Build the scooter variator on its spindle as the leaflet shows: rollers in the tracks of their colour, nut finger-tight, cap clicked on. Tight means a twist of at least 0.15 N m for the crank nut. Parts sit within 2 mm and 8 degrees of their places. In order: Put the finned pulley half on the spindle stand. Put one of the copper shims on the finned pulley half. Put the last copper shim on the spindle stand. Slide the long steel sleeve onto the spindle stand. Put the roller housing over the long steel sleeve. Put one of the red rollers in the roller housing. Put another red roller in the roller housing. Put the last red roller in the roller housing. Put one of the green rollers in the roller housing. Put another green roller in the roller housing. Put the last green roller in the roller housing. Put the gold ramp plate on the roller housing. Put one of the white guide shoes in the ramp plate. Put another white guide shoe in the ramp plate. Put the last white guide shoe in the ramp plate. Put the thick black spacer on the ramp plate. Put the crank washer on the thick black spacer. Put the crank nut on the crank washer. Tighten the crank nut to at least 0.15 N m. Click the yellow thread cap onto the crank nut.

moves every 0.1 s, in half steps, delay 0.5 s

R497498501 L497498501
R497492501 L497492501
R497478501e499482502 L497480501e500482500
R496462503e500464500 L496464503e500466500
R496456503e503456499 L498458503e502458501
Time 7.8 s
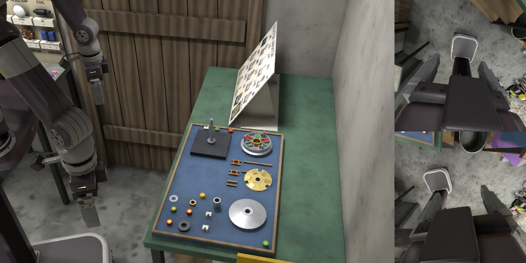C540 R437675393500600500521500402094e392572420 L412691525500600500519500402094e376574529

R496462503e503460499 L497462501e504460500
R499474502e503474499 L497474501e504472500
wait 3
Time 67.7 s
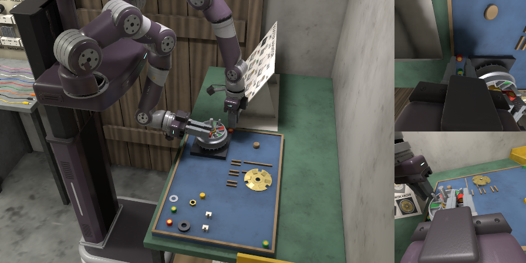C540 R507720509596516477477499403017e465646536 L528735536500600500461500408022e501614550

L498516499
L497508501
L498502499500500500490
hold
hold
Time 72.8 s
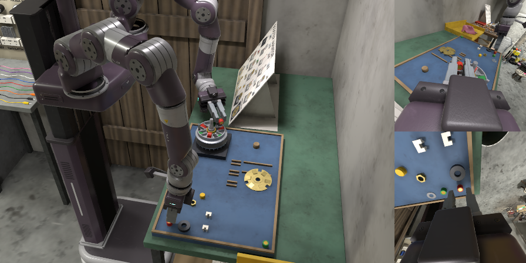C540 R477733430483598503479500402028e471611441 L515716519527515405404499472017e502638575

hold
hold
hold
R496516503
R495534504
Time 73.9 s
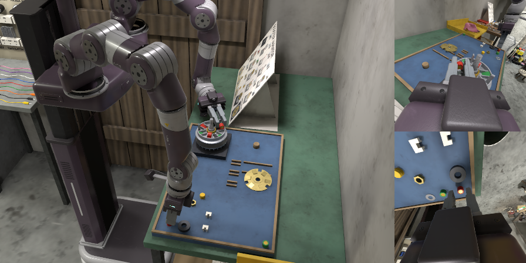C540 R477737431482598503479500402028e472614441 L515721520530516406405500470017e501643575

L499498502500500500505
hold
hold
R499494502 L499496502
R501476503498500499493 L499478502
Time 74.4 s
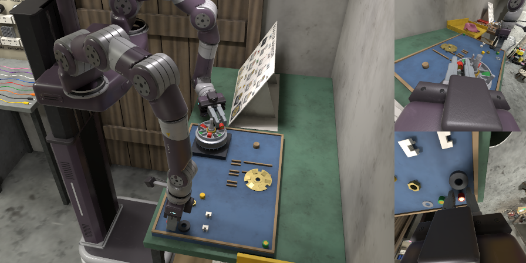C540 R477743431483598503480500402028e473620440 L515721520530516406405500470017e501643575

R499454502 L498460503501498503500
R497432501 L498452508505490519500
R496424503 L500452509509484533500
R496448503 L499468506504490525500e485442494
L498488503501496510500e477480501
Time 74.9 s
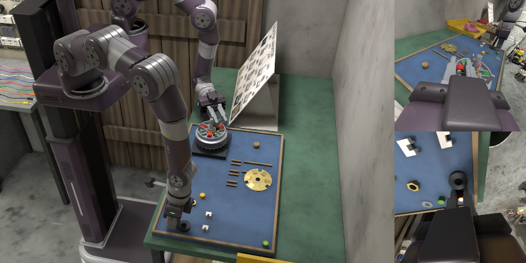C540 R476743431483599503480500402017e472618440 L515720519530516406405500470022e502641575

Re501502498 Le469498503
Re504502497 Le465502506
R500494504 L499498502499500502506e469500503
R506474517507496492500e500496504 L500500509504486521500e475478495
R516454537511490484500 L500502516511472543500
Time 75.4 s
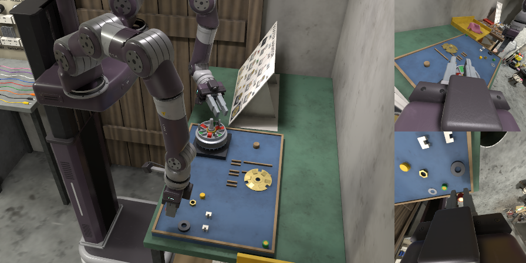C540 R476728431484599502480499402017e470606443 L515710521534525409409486462022e500627574

R531460563496478470500 L499504518510462551500
R546480585477468460500 L499506518509456553500
R554490596470464451500 L502506522507452550500
R552490600470464447500 L502506522506448547500
R551488606476464441500 L503504520504444541500
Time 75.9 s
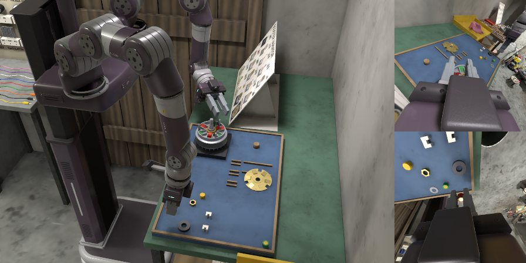C540 R477726432485599504481502402017e470604443 L516710521536529411412480458028e492625574

R545484608482462437500 L501502519502442538500
R541484612489462437500 L498504520501440535500
R534484620498460437500 L500504521500438530500
R528482630520452440500 L498504520498440533500
R521482640541442447500 L495502518494444540500
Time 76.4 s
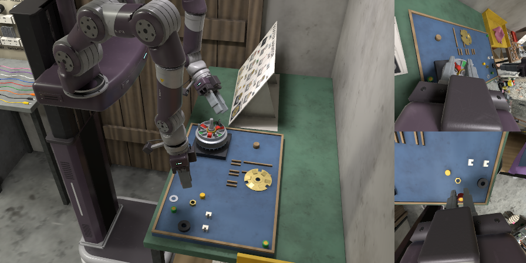C540 R490721453522597487507485401017e475596461 L517712526548556433453451426028e488611566

R510480646555438455500 L492504514491446545500
R500478644559438460500 L493504512491448545500
R494478634558440466500 L494502515492448543500
R489482618552446472500 L493502517494446544500
R487498580537462484500e510564510 L491502516496444544500
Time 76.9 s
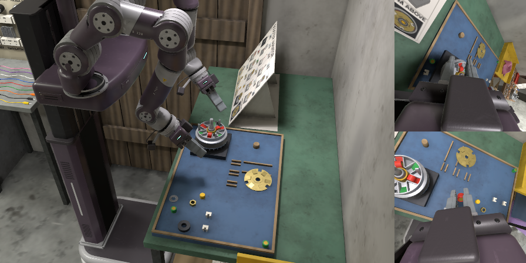C540 R501717484573569500528470409017e481613480 L517714532556574462516446418028e482602556

R489514540518480492500 L491504516498444540500
R494514515 L492508514503446536500
R497504505503498499500 L493510512505448532500
R497500501 L491522511506450531500
L490534513507450529500
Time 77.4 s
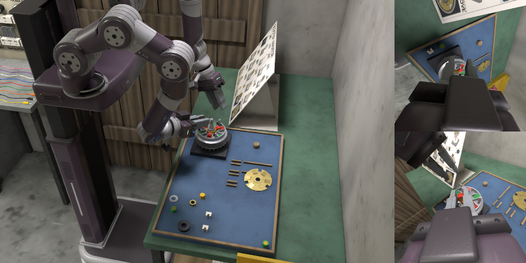C540 R502713522571523567569496428017e483637479 L515715536532593481577463449028e483593555

L491548511508460523500
L496558507506474515500
L498556503503486506500
L496546503502494501500
L496528503
